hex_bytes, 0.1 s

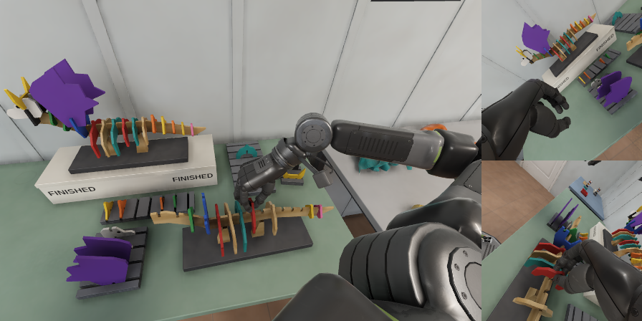R 35 440 322, -6 100 -1, -98 -6 -20, 0, tips 15 39 124, 25 55 125, 5 54 125, -10 43 56, -22 42 51. L -440 306 122, 0 100 6, 0 6 -100, 12, tips 15 -33 124, 24 -60 126, 6 -60 125, -10 -40 66, -22 -39 59. Base. Head -40 41. Camera 1409, 1 68 74, 100 -2 0

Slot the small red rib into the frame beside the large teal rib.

80280C816800800800FFF800800800800800800800800800800800800800800800800800800800800800DF2800800800800800800800800800800800800800800800800800800800800
